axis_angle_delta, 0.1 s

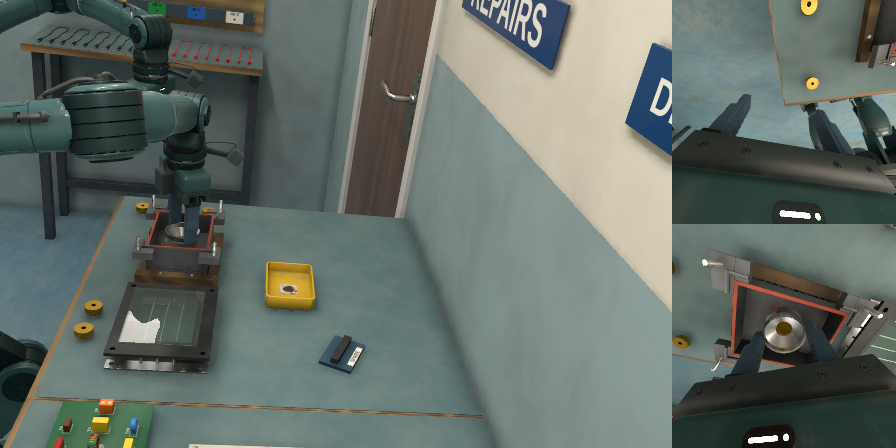R 461 -36 64, 0 0 -100, 30 -95 0, 57. L 419 213 128, 0 -1 -100, -54 -84 1, 88. Base. Camera 358 -1065 623, 31 84 -45, 95 -28 13

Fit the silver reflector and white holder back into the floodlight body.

right position: 0.0 0.0 -0.8; rotation: -0.05 1.00 -0.04 0.2; gripper: 4.7
left position: 0.0 0.0 0.0
